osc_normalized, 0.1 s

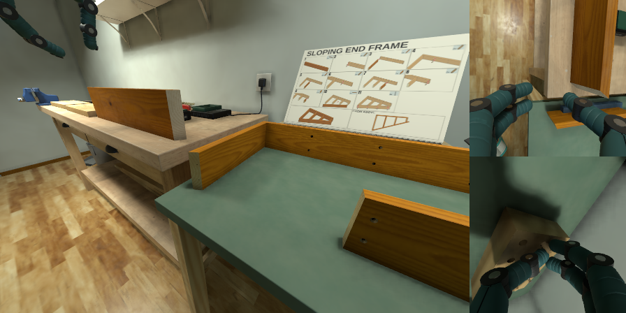R 569 -708 56, 32 -61 -73, 89 -8 45, 0, tips 0 -7 145, 12 10 147, -12 4 145. L 521 279 298, 36 1 -93, 78 -56 29, 36, tips 0 27 146, 12 -26 146, -12 -26 147. Base. Head 0 25. Camera 198 0 234, 91 0 -42, 0 -100 0

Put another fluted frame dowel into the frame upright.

[0.000, 0.000, 0.012, 0.000, 0.000, 0.000, 1.00, 0.000, 0.000, 0.000, 0.000, 0.000, 0.000, 0.000, 0.000, 0.000, 0.000, 0.000, 0.000, 0.000, 0.000, 0.000, 0.42, 0.000, 0.000, 0.000, 0.000, 0.000, 0.000, 0.000, 0.000, 0.000, 0.000, 0.000, 0.000, 0.000, 0.000]
